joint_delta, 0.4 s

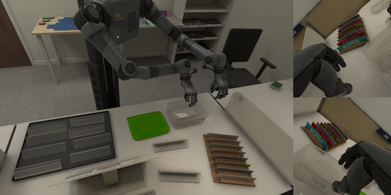R joints 45 5 -67 68 0 -94 107, 596 32 158, 11 -7 -99, 78 -61 13, 42, tips 17 18 123, 26 76 125, 6 76 124, -13 40 67. L joints 41 34 -36 68 59 -53 -15, 705 192 170, 1 0 -100, -79 61 0, 41, tips 17 -18 124, 26 -75 125, 6 -76 125, -15 -76 121. Torso joints 768. Base. Camera 738 -714 814, -38 63 -68, 82 57 7

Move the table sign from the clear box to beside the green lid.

R506452450338472598552502t500499500i500501500m500501500r500500500 L500500500501499500501499t500500500i500500500m500500500r500500500
